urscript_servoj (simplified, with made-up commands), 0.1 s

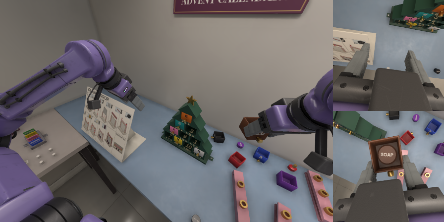R joints 150 48 68 117 -38 -90 71, 448 -126 1206, 44 16 -88, 35 -94 0, 53. L joints 155 77 63 120 -38 -110 64, 439 298 1200, 45 -12 -88, -25 -97 0, 72. Torso joints 739. Base. Camera 130 33 1467, 72 30 -62, 38 -93 0
right: servoj([2.6156, 0.8409, 1.1847, 2.0344, -0.6635, -1.5770, 1.2339])
right: rq_move(112)
left: servoj([2.6994, 1.3417, 1.1049, 2.0936, -0.6568, -1.9136, 1.1205])
left: rq_move(59)
set_torso([0.739])
set_base([0.000, 0.000, 0.0000])

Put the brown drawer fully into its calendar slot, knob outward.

right: servoj([2.6045, 0.8111, 1.1627, 2.0697, -0.7160, -1.5167, 1.2961])
right: rq_move(118)
set_base([0.000, 0.000, -0.0003])
